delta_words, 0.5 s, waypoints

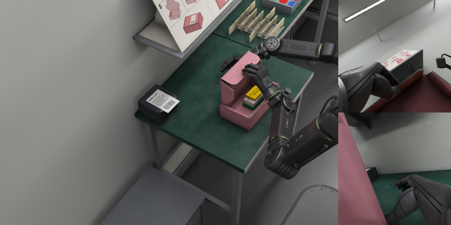R 159 1372 1368, -51 57 -64, -80 -4 60, 81, tips 13 -11 103, 18 89 104, 3 90 105, -11 90 102, -23 87 86. L 209 1237 1260, -64 18 75, 11 98 -14, 0, tips 11 -32 104, 17 -42 105, 4 -43 105, -13 -42 103, -23 -40 92. Base. Camera 2234, -6 76 65, 100 8 0

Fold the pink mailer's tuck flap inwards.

R left 1 tipaway 0t500499500i500500500m500499500r500500500l500501499 L left 1 down 1 tipaway 0t504461474i498522487m500506497r504508494l499500500 B500500500
